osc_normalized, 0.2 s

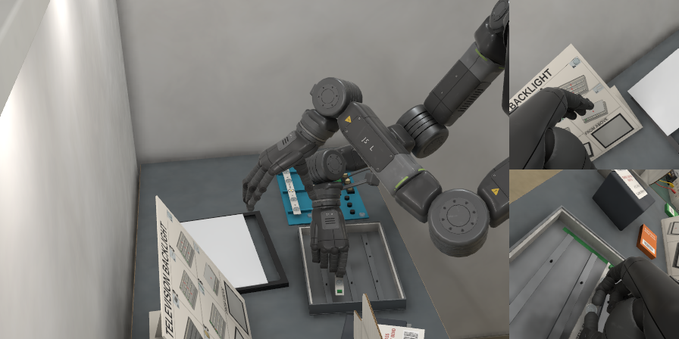R 435 -14 818, 0 -2 -100, 4 100 -2, 3, tips 19 33 107, 18 57 108, 7 44 65, -10 41 57, -22 40 52. L 553 64 1053, 0 0 -100, -100 0 0, 96, tips 15 12 123, 21 -106 124, 4 -106 125, -13 -107 122, -28 -104 102. Base. Camera 685 1439 1827, -5 -89 -46, -99 9 -5

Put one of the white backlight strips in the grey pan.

[0.091, 0.018, 0.039, 0.000, 0.000, 0.000, 1.00, 0.000, 0.000, 0.000, 0.000, 0.000, 0.000, 0.000, 0.006, -0.010, 0.000, 0.000, 0.000, 0.000, 0.000, 0.000, 0.000, 0.000, 0.000, 0.000, 0.000, 0.000, -1.00, 0.000, 0.000, 0.000, 0.000, 0.000, 0.000, 0.000, 0.000, 0.000, 0.000, 0.000, 0.000, 0.000, 0.000, 0.000, 0.000, 0.000, 0.000]
